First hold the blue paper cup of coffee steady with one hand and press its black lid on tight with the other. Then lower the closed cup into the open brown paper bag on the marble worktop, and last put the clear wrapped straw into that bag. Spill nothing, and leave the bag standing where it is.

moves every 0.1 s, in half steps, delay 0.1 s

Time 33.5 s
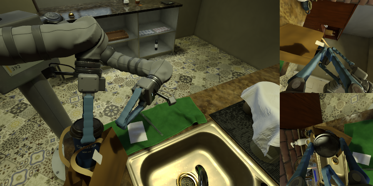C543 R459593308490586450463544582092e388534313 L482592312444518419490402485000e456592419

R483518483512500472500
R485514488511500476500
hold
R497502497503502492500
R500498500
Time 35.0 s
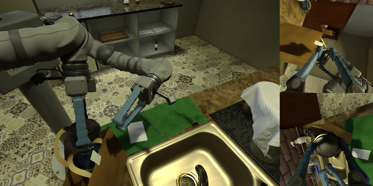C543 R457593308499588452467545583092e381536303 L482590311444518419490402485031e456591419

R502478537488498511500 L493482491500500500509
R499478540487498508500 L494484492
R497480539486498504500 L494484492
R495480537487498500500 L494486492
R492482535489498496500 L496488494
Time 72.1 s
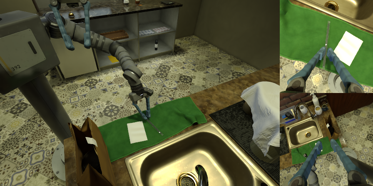C543 R454548351511585448402500480031e377501340 L507664374528588462419500442006e459611477

L492452510
L495470507
hold
hold
hold
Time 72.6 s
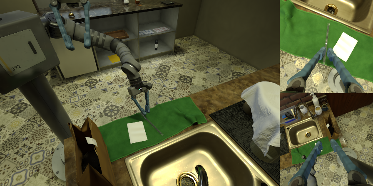C543 R454548351511585448402500480031e377501340 L506656376528588462419500442006e461607480

hold
L501508498500498500509
L502518494500498500513
L505534491500496500500
L508542490500496500500
L507546492
L504544495
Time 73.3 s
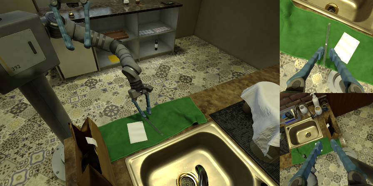C543 R454548351511585448402500480031e377501340 L507661375528588463420500440019e460609478

L503536497
L500526500
L500516500
hold
hold
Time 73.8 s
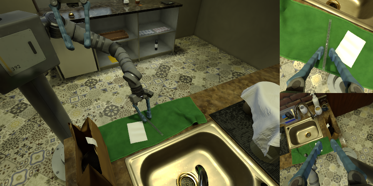C543 R454548351511585448402500480031e377501340 L507668374528588463420500440019e459613477

L500500500500500500490
hold
hold
hold
L500500500500500500497
hold
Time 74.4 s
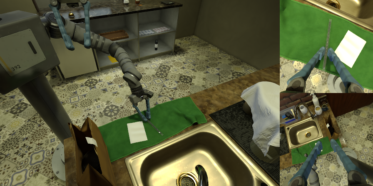C543 R454548351511585448402500480031e377501340 L507668374528588463420500440009e459613477

hold
hold
L500498500500500500503
hold
hold
hold
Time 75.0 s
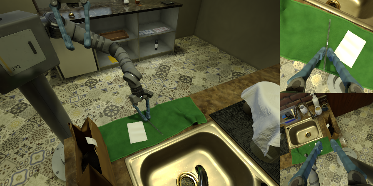C543 R454548351511585448402500480031e377501340 L507668374528588463420500440007e459613477

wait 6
L500500500500500500504
hold
L500500500500500500497
hold
L500500500500500500496
hold
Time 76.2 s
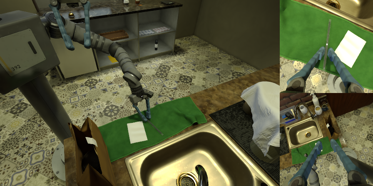C543 R454548351511585448402500480031e377501340 L507668374528588463420500440007e459613477

L500496500
L500490500
L499474502
L495456507
L494446511
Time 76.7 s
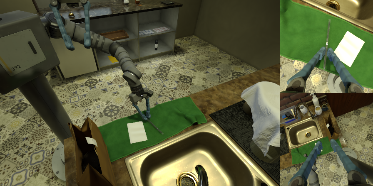C543 R454548351511585448402500480031e377501340 L507666374528588463420500440006e459612477

L492448512
L493462508
L496480505
hold
hold
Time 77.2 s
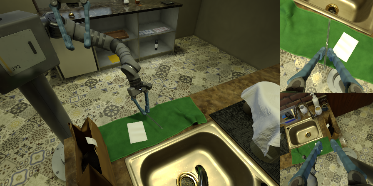C543 R454548351511585448402500480031e377501340 L506657376528588463420500440006e461608480

hold
L494490506
L487478512498500499500
L479462518494500498500
L471450515487502495500e491500543
L463442504479504493500
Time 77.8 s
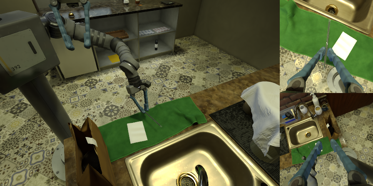C543 R454548351511585448402500480031e377501340 L504654378529588462420500440006e461606482

L458440492471506487500
L457440478465508485500
L457442472459510483500
L456442467457510483500
L456444467457510483500
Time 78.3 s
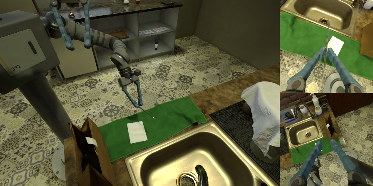C543 R454548351511585448402500480031e377501340 L495641376534575443417495444006e456610493

L456442467457510483500
L456442467457510483500
L456442467457508483500
L456442467458508481500
L456442467458510481500
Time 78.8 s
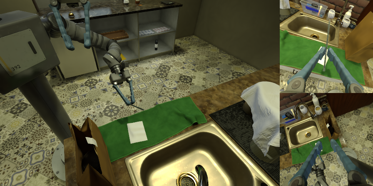C543 R454548351511585448402500480031e377501340 L486629369538549421413491452006e448618500

L456442467458510481500e436572496
L456442469455510482500e425582484
L456442469455508482500e416590472
L455442471457508483500e415586465
L455442471457508483500e415578457
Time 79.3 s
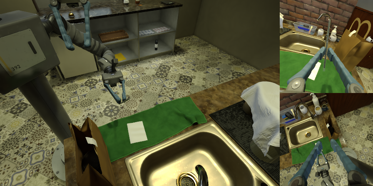C543 R454548351511585448402500480031e377501340 L477616362537517408408490461006e434633498

L455442471457508483500e421568453
L457442472456508480500e435554456
L457440472456508480500e453538458
L457442472457508483500e476522466
L454442473457510483500e502506471
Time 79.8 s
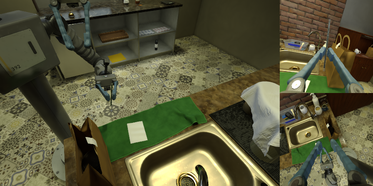C543 R454548351511585448402500480031e377501340 L467604355531483406405493470006e420646489

L454442473457510483500e524494475
L459444477459508483500
L461450478465508485500
L467462484472506488500
L477474488480504491500
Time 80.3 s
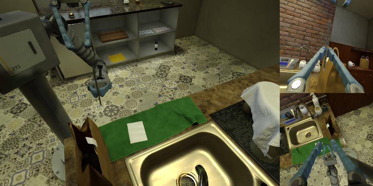C543 R454548351511585448402500480031e377501340 L458592349521453414403498478006e422647482

L487486493
hold
hold
hold
R501516498500500500494
